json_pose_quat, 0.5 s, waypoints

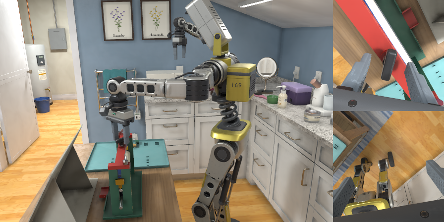R 380 -238 482, 0 0 -100, 0 -100 0, 110. L 252 570 244, 0 0 -100, 97 -22 0, 53. Base. Camera -360 1332 635, 46 -84 -28, -88 -47 -2
{"right": {"position": [0.380, -0.238, 0.482], "rotation": [0.000, -1.000, 0.000, 0.000], "gripper": 0.110}, "left": {"position": [0.252, 0.570, 0.244], "rotation": [0.001, -0.782, -0.623, -0.001], "gripper": 0.053}, "base": [0.000, 0.000, 0.000]}

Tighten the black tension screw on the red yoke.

{"left": {"position": [0.267, 0.581, 0.245], "rotation": [0.001, -0.778, -0.628, -0.001], "gripper": 0.056}}
